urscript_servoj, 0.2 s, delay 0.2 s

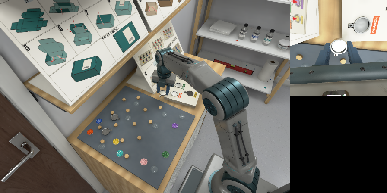R joints -1 21 -33 93 12 69 42, 516 -200 57, 0 0 -100, -97 -24 0, 36. Torso joints 335. Base. Camera 219 368 763, 38 -53 -76, -83 -56 -4
servoj([-0.0252, 0.3709, -0.5716, 1.6188, 0.2105, 1.2099, 0.7394])
rq_move(172)
set_torso([0.335])
set_base([0.000, 0.000, 0.0000])

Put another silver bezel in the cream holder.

servoj([-0.0320, 0.3405, -0.6518, 1.6758, 0.2180, 1.1965, 0.9831])
rq_move(194)
